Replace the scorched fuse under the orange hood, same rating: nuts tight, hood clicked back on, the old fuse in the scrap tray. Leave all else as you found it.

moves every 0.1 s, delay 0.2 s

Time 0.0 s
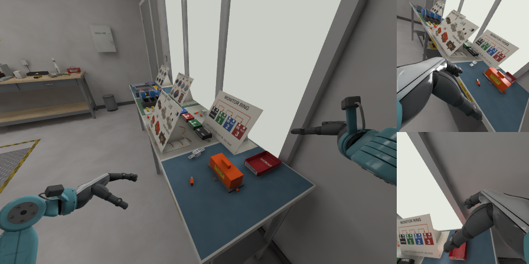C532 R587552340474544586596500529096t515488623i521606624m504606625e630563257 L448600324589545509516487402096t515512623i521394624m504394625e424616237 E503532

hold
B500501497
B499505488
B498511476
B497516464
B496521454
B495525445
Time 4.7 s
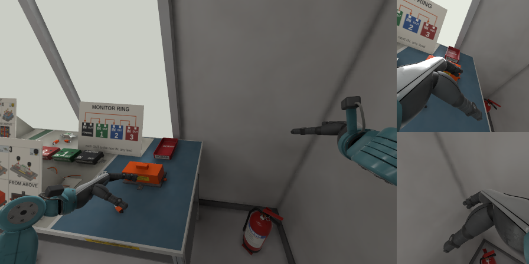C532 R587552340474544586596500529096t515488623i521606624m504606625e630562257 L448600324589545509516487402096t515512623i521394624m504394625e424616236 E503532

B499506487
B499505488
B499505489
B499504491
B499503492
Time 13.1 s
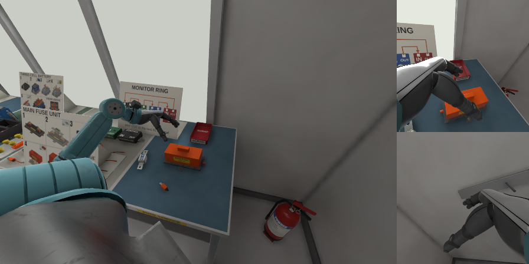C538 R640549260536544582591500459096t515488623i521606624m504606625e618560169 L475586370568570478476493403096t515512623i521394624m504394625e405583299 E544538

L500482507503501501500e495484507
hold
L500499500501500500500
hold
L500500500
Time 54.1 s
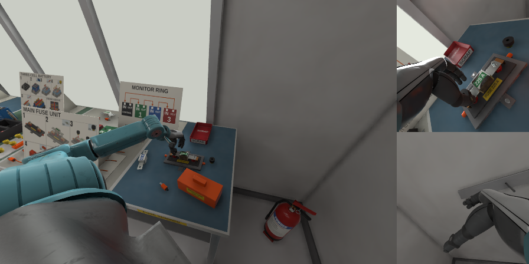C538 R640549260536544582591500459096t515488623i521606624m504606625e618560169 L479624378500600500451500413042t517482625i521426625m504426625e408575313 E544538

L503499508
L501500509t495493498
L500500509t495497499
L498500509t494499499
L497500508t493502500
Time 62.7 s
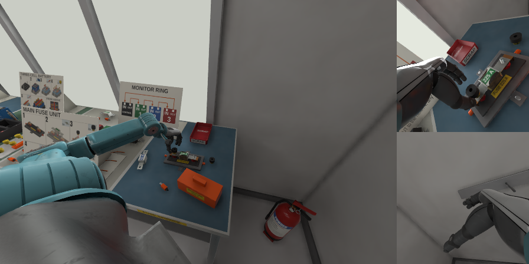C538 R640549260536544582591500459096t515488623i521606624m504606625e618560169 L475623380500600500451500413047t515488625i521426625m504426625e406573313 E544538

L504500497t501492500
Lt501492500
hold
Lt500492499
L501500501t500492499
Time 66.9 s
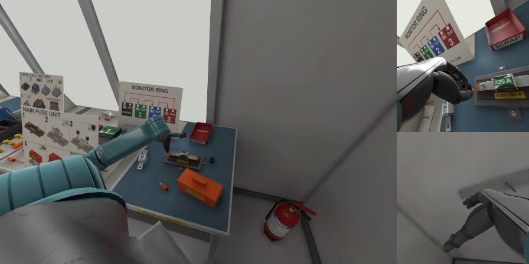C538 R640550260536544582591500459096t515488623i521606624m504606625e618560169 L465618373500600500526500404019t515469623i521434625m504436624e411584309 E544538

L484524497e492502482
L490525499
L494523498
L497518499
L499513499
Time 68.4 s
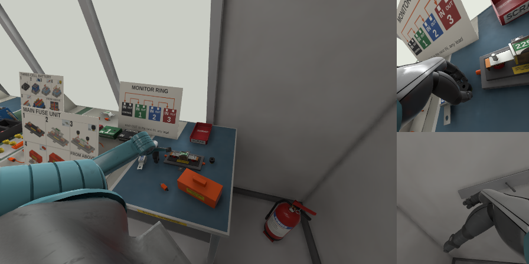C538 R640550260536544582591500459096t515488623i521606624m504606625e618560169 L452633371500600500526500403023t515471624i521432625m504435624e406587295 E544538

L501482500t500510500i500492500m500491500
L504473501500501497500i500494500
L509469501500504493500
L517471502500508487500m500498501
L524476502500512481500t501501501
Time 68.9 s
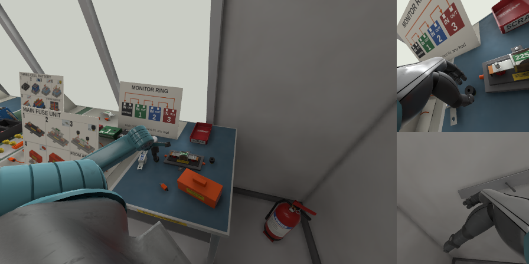C538 R640550260536544582591500459096t515488623i521606624m504606625e618560169 L453627371502600500525500403040t514480624i521425625m504426624e405585296 E544538

L528486503500515478500e500503494
L529495504500516477500
L529500504500515476500
L529502504500515476500
L528504503500515477500
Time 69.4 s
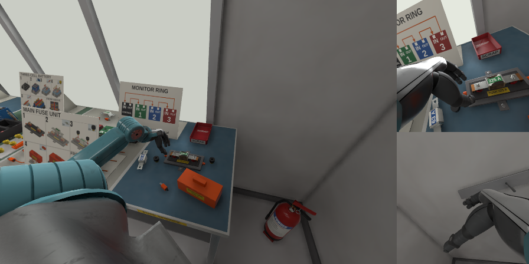C538 R640550260536544582591500459096t515488623i521606624m504606625e618560169 L468616372537593495499495400043t515482625i521424625m504424625e405586294 E544538

L526506504500513479500
L520512503501509485500
L514518501501505492500
L510520499500502496500
L508518498
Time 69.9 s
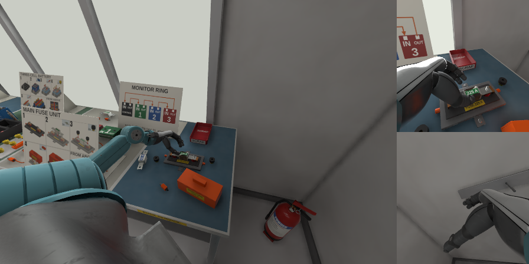C538 R640550260536544582591500459096t515488623i521606624m504606625e618560169 L482619373563576484476500403043t515482625i521424625m504424625e409591295 E544538

L508517498500500500500
L507515498
L504509498
hold
L500501500
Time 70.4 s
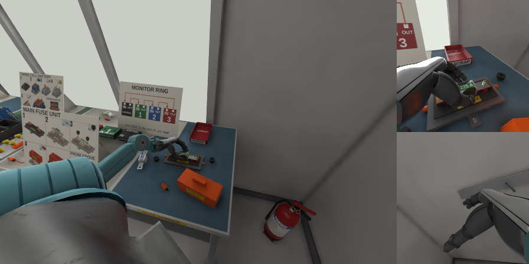C538 R640550260536544582591500459096t515488623i521606624m504606625e618560169 L486628373565574483474500403043t515482625i521424625m504424625e413595294 E544538

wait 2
Lt500494500i500505500m500506500
Lt500488500i500511500m500512500
Lt500487500i500511501m500512500
Lt500489499i500511500m500511499
Lt500498499i499500500m500501499
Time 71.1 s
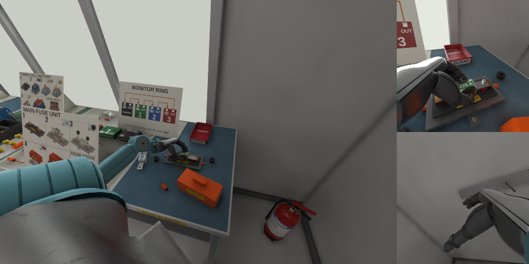C538 R640550260536544582591500459096t515488623i521606624m504606625e618560169 L486629372565574483475500403034t515478625i521429625m504429626e414595294 E544538

Lt501486495i499507497m501504497
Lt502473490i499514494m501508496
Lt503466487i499520493m501512496
L500498500t503468488i499520493m500512496
L500495500
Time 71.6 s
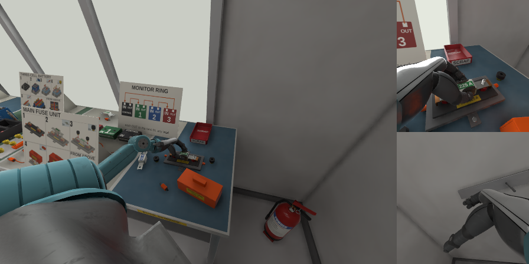C538 R640550260536544582591500459096t515488623i521606624m504606625e618560169 L486629372565574483475500403025t515473624i521433625m504433625e413595294 E544538

L500492500
L500490500
L500488500
L500487500
L500489500
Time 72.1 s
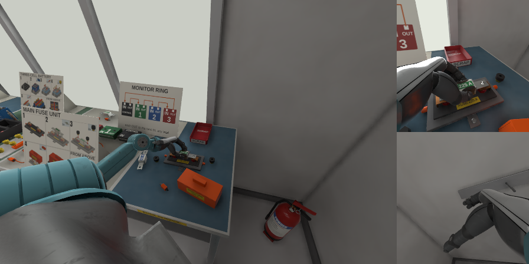C538 R640550260536544582591500459096t515488623i521606624m504606625e618560169 L486626372565574483475500403024t515472624i520434625m503433625e413595294 E544538

hold
hold
hold
L502493505500497500500
L506488511500493500500
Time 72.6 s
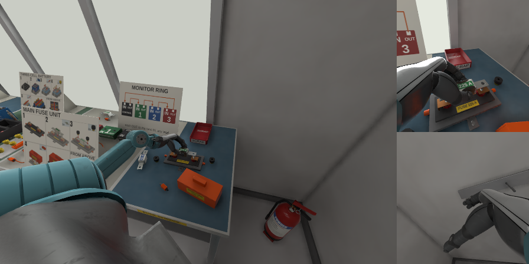C538 R640550260536544582591500459096t515488623i521606624m504606625e618560169 L486622372565574483475500403024t515472624i520434625m503433625e412594295 E544538

L513491522500485500500
L518498532500478500500
L521499539500474500500
L523500541500472501500
L524499541500472501500
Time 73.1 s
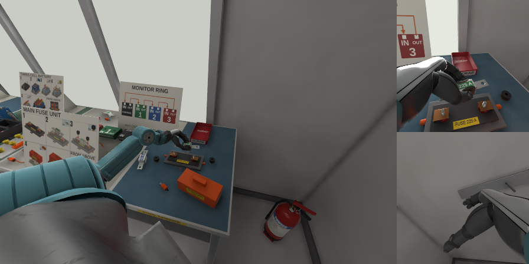C538 R640550260536544582591500459096t515488623i521606624m504606625e618560169 L491619381567574496494500400024t515472624i520434625m503433625e418597299 E544538

L524499541501472500500
L524500541501471500500
L525500541500471501500
L525499540500472501500
L524500538500474501500
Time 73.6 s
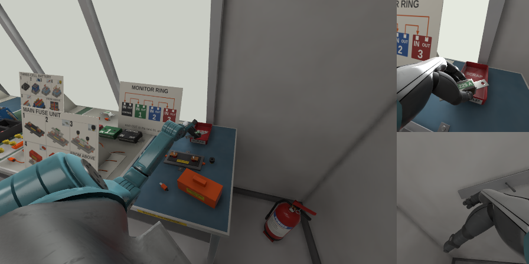C538 R640550260536544582591500459096t515488623i521606624m504606625e618560169 L502619404560574528543500410024t515472624i520434625m503433625e448606308 E544538

L520503529501480501500
L514504520501486501500
L507504510500492500500
L503502503500497500500
hold
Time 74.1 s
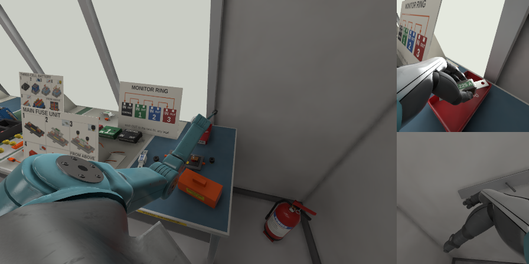C538 R640550260536544582591500459096t515488623i521606624m504606625e618560169 L512620422544575549575500433024t515472624i520434625m503433625e476598318 E544538

hold
L497508500501498499500
L495516501501497499500
L496523501
L498523500500499500500
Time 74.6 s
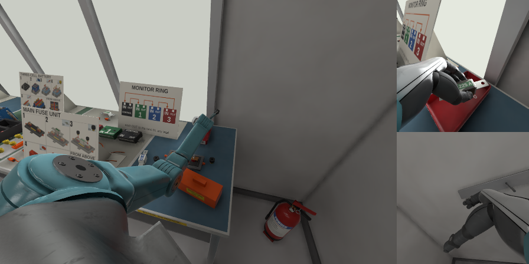C538 R640550260536544582591500459096t515488623i521606624m504606625e618560169 L513622423542575552577500436024t515472624i520434625m503433625e478598318 E544538

L500520499
L500513500
L500506500
hold
hold
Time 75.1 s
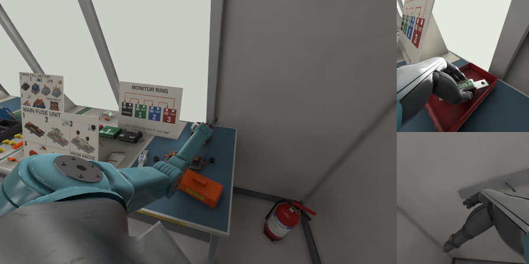C538 R640550260536544582591500459096t515488623i521606624m504606625e618560169 L511632424542574553578500438024t515472624i520434625m503433625e478598317 E544538

hold
hold
L500500500t501484495i500510497m500506498
Lt500501500i500501500m500501500
Li500499500m500499500
L500500500501501500500t500501500i500498500m500498500
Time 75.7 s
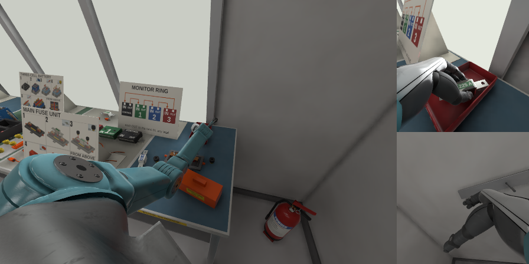C538 R640550260536544582591500459096t515488623i521606624m504606625e618560169 L511633424541574553578500438024t515473624i520434625m504433625e478598317 E544538

Lt500501500i500497500m500497500
L500499500t500502500i500497500m500497500
L499490500t500508500i500492500m500491500
L499480499t500507500i500494500m500491500
L498471498t500505500m501495500
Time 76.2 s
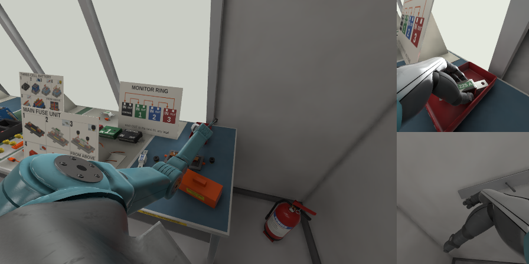C538 R640550260536544582591500459096t515488623i521606624m504606625e618560169 L512632424542574553578501437030t515476625i520430625m504431626e477599317 E544538

L498465497499500500500m501500500e497499504
L498461498500501500500t501500500i501500500e495497506
L498457499501504500500
L496449499501508500500
L496442499502511501500
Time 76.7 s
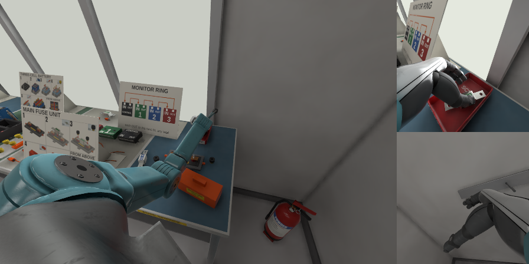C538 R640549260536544582591500459096t515488623i521606624m504606625e618560169 L511617423542574553578501437043t515482624i521424625m504424626e476598318 E544538

L495437499503512501500
L495436499503512501500
L495435499503512501500e491478522
L495435499502513501500e491474524
L493436498502513501500e493471524
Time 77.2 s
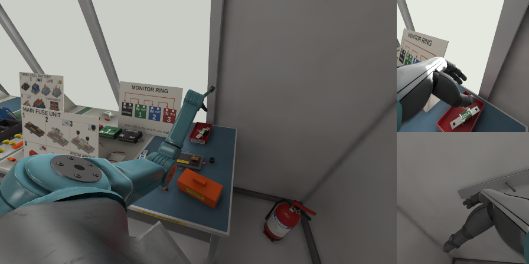C538 R640550260536544582591500459096t515488623i521606624m504606625e618560169 L509590422549573548567504425043t515482624i521425625m504425626e472593325 E544538

L491436497503513501500e494469523
L490435496503513501500
L488436496503514501500
L485437495503514501500
L483438494503514501500
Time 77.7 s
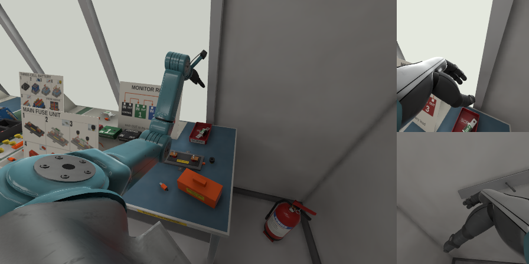C538 R640550260536544582591500459096t515488623i521606624m504606625e618560169 L506556420558572539548509413042t515482624i521425625m504425626e469577337 E544538

L481438493503514501500
L481439493504514501500
L481443493504513501500
L482450493503512501500
L486462494502509501500
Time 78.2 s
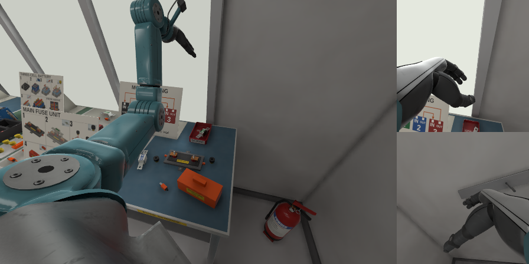C538 R640549260536544582591500459096t515488623i521606624m504606625e618560169 L497520416565571526521516404042t515482624i521425625m504425626e465554346 E544538

L491474496501506500500
L495486499501503500500
L498495500
hold
hold
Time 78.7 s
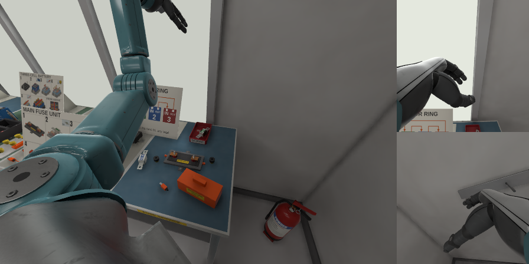C538 R640550260536544582591500459096t515488623i521606624m504606625e618560169 L490502413567572518506519402042t515482624i521425625m504425626e462536347 E544538

B499501500
B497503499
B494507498
B491512497
B488517496
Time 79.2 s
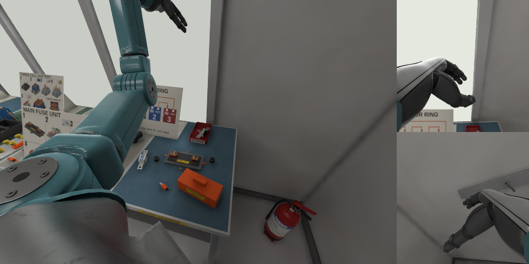C538 R640550260536544582591500459096t515488623i521606624m504606625e618560169 L490502413567572519507520402042t515482624i521425625m504425626e461537347 E544538

B485520495
B482524494
B479527492
B477531491
B474534491
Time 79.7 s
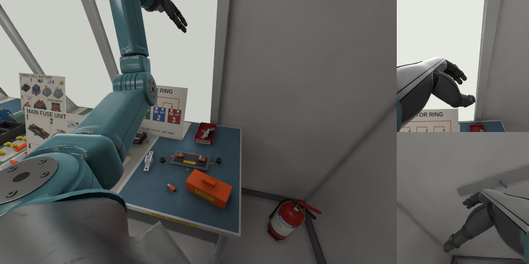C538 R640550260536544582591501459096t515488623i521606624m504606625e618560169 L490502413567572519507520402042t515482624i521425625m504425626e462537347 E544538

B472538490
B469541489
B467544489
B465546488
B464548487
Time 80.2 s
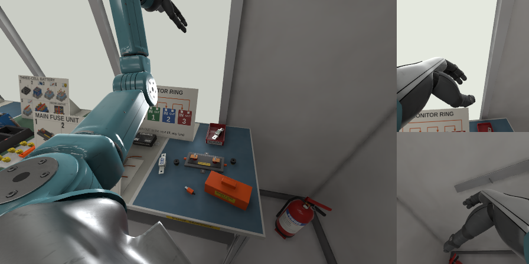C538 R640550260536544582591500459096t515488623i521606624m504606625e615560169 L490502413567572519507520402042t515482624i521425625m504425626e459537347 E544538

B462551486
B460553486
B459555485
B458556485
B457558485
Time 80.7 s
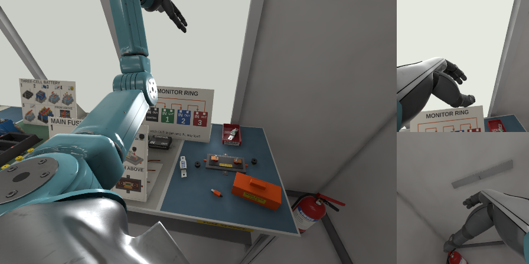C538 R640550260536544582591501459096t515488623i521606624m504606625e618560169 L490502413567572519507520402042t515482624i521425625m504425626e462537347 E544538

B457559485
B456559484
B456559484
B455560484
B455560484
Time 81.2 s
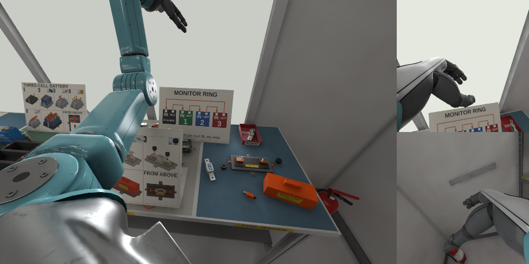C538 R640549260536544582591500459096t515488623i521606624m504606625e618560169 L490502413567572519507520402042t515482624i521425625m504425626e462537347 E544538

B456559484
B457558485
B458557485
B458556485
B459555485
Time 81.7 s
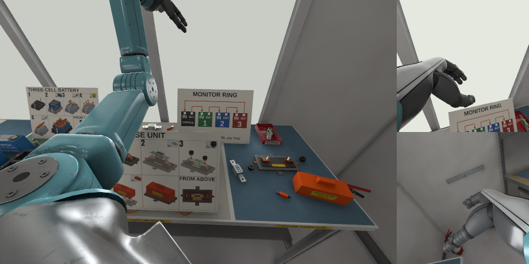C538 R640549260536544582591500459096t515488623i521606624m504606625e618560169 L490502413567572519507520402042t515482624i521425625m504425626e462537347 E544538

B461553486
B463550487
B464548487
B465545488
B468543489
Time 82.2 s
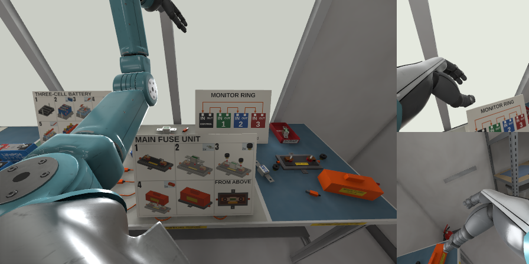C538 R640549260536544582591500459096t515488623i521606624m504606625e618560169 L490502413567571519507520402042t515482624i521425625m504425626e462537347 E544538

B470540489
B473537490
B475533491
B477529492
B480526493
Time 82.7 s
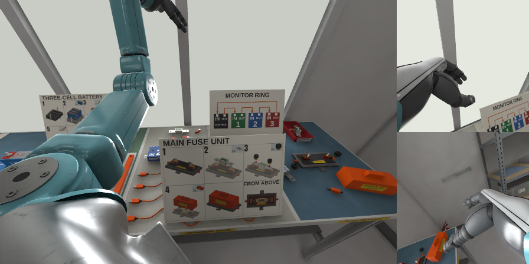C538 R640549260536544582591500459096t515488623i521606624m504606625e616560169 L490502413567571519507520402042t515482624i521425625m504425626e460537347 E544538

B483522494
B486518495
B489515496
B492511497
B495506498
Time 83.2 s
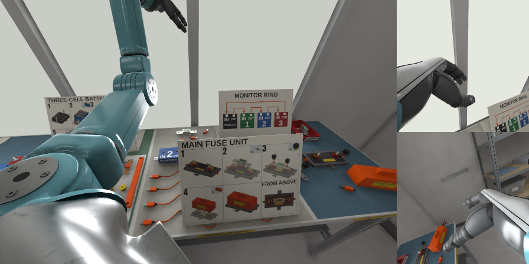C538 R640549260536544582591500459096t515488623i521606624m504606625e618560169 L490502413567571519507520402042t515482624i521425625m504425626e462537346 E544538

hold
hold
hold
hold
hold
